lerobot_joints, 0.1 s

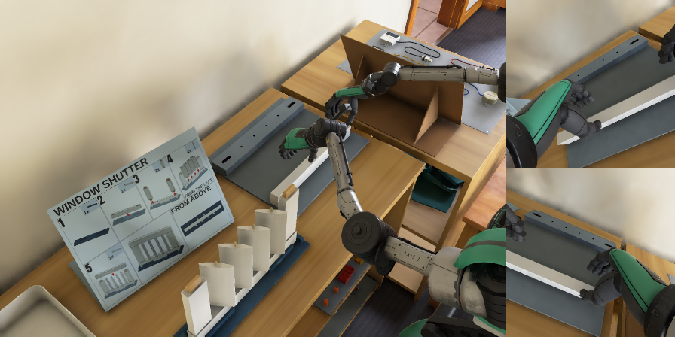R joints 89 50 -95 69 96 -36 21, 671 -268 101, 0 34 -94, 100 1 0, 42, tips 15 18 124, 21 75 126, 4 76 125, -13 76 122, -27 78 109. L joints 71 -1 -59 54 28 -65 53, 668 -74 103, 0 -17 -99, -100 -2 1, 42, tips 15 -19 124, 21 -75 126, 4 -75 125, -12 -76 121, -28 -78 109. Torso joints 235. Base. Camera 91 843 1174, 44 -53 -72, -77 -64 0
{"right_j1.pos": 88.9, "right_j2.pos": 49.9, "right_j3.pos": -95.4, "right_j4.pos": 68.6, "right_j5.pos": 95.9, "right_j6.pos": -35.5, "right_j7.pos": 21.2, "right_grip.pos": 44, "right_thumb_x.pos": 14.9, "right_thumb_y.pos": 18.1, "right_thumb_z.pos": 124.5, "right_index_x.pos": 21.1, "right_index_y.pos": 75.1, "right_index_z.pos": 125.5, "right_middle_x.pos": 4.4, "right_middle_y.pos": 75.5, "right_middle_z.pos": 125.3, "right_ring_x.pos": -12.8, "right_ring_y.pos": 75.5, "right_ring_z.pos": 121.8, "right_little_x.pos": -27.1, "right_little_y.pos": 77.5, "right_little_z.pos": 108.8, "left_j1.pos": 71.3, "left_j2.pos": -1.5, "left_j3.pos": -59.2, "left_j4.pos": 53.6, "left_j5.pos": 28.2, "left_j6.pos": -65.3, "left_j7.pos": 53.1, "left_grip.pos": 43, "left_thumb_x.pos": 15.2, "left_thumb_y.pos": -18.6, "left_thumb_z.pos": 124.1, "left_index_x.pos": 20.6, "left_index_y.pos": -75.0, "left_index_z.pos": 125.6, "left_middle_x.pos": 4.2, "left_middle_y.pos": -75.4, "left_middle_z.pos": 125.3, "left_ring_x.pos": -12.3, "left_ring_y.pos": -75.9, "left_ring_z.pos": 121.4, "left_little_x.pos": -27.9, "left_little_y.pos": -78.3, "left_little_z.pos": 108.9, "t1.pos": 234.7, "forward.pos": 0.0, "left.pos": 0.0, "turn_left.pos": 0.0}

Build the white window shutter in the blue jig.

{"right_j1.pos": 87.8, "right_j2.pos": 50.0, "right_j3.pos": -95.5, "right_j4.pos": 68.7, "right_j5.pos": 95.7, "right_j6.pos": -34.5, "right_j7.pos": 21.2, "right_grip.pos": 44, "right_thumb_x.pos": 15.0, "right_thumb_y.pos": 17.9, "right_thumb_z.pos": 124.5, "right_index_x.pos": 21.1, "right_index_y.pos": 75.2, "right_index_z.pos": 125.5, "right_middle_x.pos": 4.5, "right_middle_y.pos": 75.6, "right_middle_z.pos": 125.3, "right_ring_x.pos": -12.8, "right_ring_y.pos": 75.5, "right_ring_z.pos": 121.8, "right_little_x.pos": -27.1, "right_little_y.pos": 77.7, "right_little_z.pos": 108.8, "left_j1.pos": 70.2, "left_j2.pos": -1.5, "left_j3.pos": -59.5, "left_j4.pos": 53.7, "left_j5.pos": 27.4, "left_j6.pos": -64.1, "left_j7.pos": 53.9, "left_grip.pos": 43, "left_thumb_x.pos": 14.7, "left_thumb_y.pos": -18.4, "left_thumb_z.pos": 124.9, "left_index_x.pos": 20.8, "left_index_y.pos": -75.6, "left_index_z.pos": 125.8, "left_middle_x.pos": 4.2, "left_middle_y.pos": -75.0, "left_middle_z.pos": 125.3, "left_ring_x.pos": -12.3, "left_ring_y.pos": -76.2, "left_ring_z.pos": 121.4, "left_little_x.pos": -27.8, "left_little_y.pos": -78.1, "left_little_z.pos": 108.9, "t1.pos": 234.7, "forward.pos": -0.1, "left.pos": 0.0, "turn_left.pos": 0.0}
